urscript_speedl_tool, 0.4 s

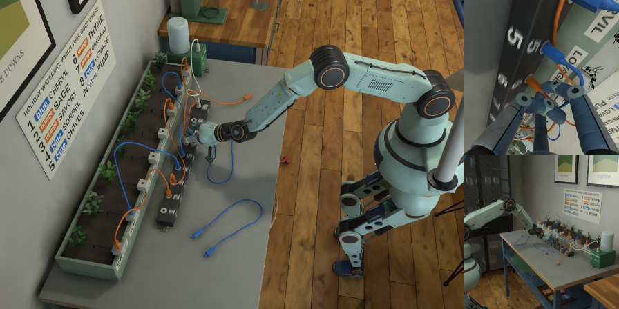R -162 1190 1059, -82 49 31, -47 -87 13, 15, tips 0 27 103, 8 4 143, -10 4 143. Base. Camera 2072, 0 77 64, 100 -1 0

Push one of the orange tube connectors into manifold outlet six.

speedl(in_tool([0.000, 0.002, -0.001, 0.00, 0.00, 0.00]), a=5)
rq_move(200)
set_thumb([0.000, 0.002, 0.003])
set_index([0.023, 0.012, 0.000])
set_middle([-0.025, 0.015, 0.002])
set_base([0.000, 0.000, 0.000])
